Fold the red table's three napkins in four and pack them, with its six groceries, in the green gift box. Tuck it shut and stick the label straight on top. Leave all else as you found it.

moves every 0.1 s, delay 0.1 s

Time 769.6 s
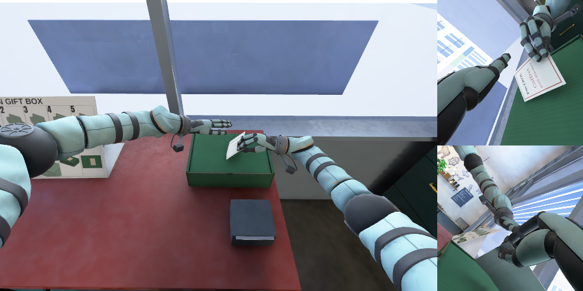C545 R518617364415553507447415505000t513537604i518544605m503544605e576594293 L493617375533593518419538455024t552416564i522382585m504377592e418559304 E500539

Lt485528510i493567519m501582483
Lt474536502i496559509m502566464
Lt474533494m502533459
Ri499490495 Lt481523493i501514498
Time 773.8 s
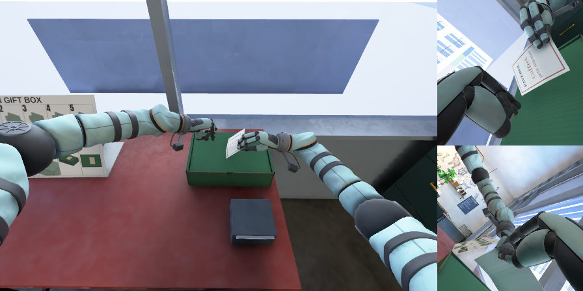C545 R518611359414551506449414495000t513536604i516544604m503544604e581596290 L493616375533593518419538455000t518463568i515460605m505463562e418558304 E500539

hold
hold
R500497498 L500497498
Re502504502 Le500501502
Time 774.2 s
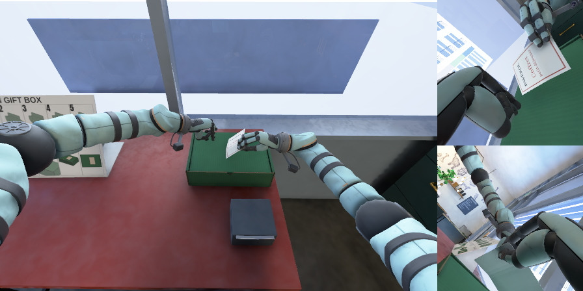C545 R518611358414550506449414495000t513536604i516544604m503544604e581596290 L493616375533593518419538455000t518463568i515460605m505463562e418558304 E500539

R500497498e505510502 Le498502503
Re507514502 L500498499e497503504
R499496499501500500500e508516502 Le496502504
Re508518503 Le495502505
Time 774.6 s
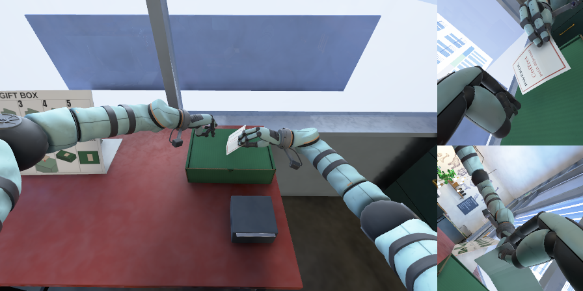C545 R518608357414550506449414495000t513536604i516544604m503544604e584597288 L493613374533593518419538455000t518463568i515460605m505463562e417555304 E500539

Re509520504 L500496498e495502505
Re509520504 Le495503505
Re508520505 Le496503505
Re507518506 Le497503504
